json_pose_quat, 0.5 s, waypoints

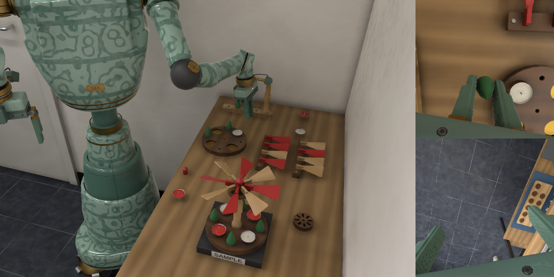R 469 -179 1100, 0 0 -100, 0 100 0, 110. L 146 540 881, 11 13 -99, 75 -66 0, 22. Base. Camera 1282 119 1631, -79 18 -59, 22 97 0
{"right": {"position": [0.469, -0.179, 1.100], "rotation": [0.001, 0.000, -1.000, 0.000], "gripper": 0.110}, "left": {"position": [0.146, 0.540, 0.881], "rotation": [0.035, -0.908, -0.411, -0.077], "gripper": 0.022}, "base": [0.000, 0.000, 0.000]}

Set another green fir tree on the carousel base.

{"left": {"position": [0.230, 0.486, 0.862], "rotation": [0.023, -0.960, -0.265, -0.090], "gripper": 0.012}}
